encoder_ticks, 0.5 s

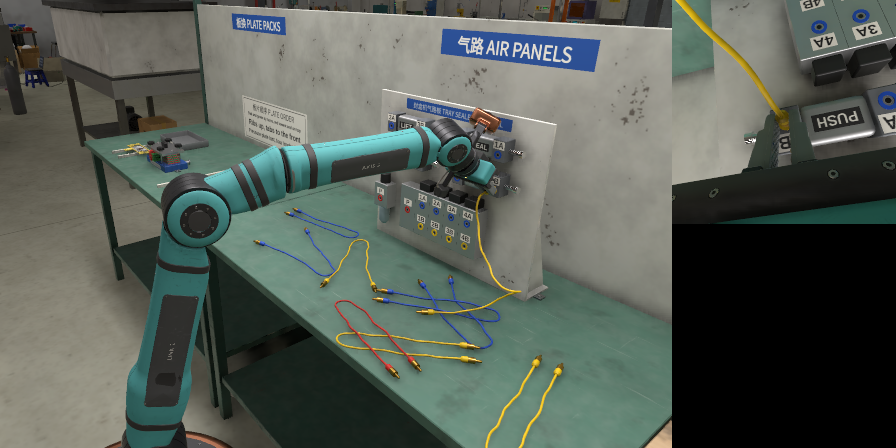R joints -5 10 76 18 47 -24, 909 118 1148, 70 29 -65, -37 93 0, 12. Base. Camera 214 -944 1597, 25 88 -41, 96 -28 0
1996,2164,2916,2256,2581,1773,12,0,0,2048

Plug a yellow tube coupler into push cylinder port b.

1998,2153,2932,2266,2562,1764,0,1,0,2048
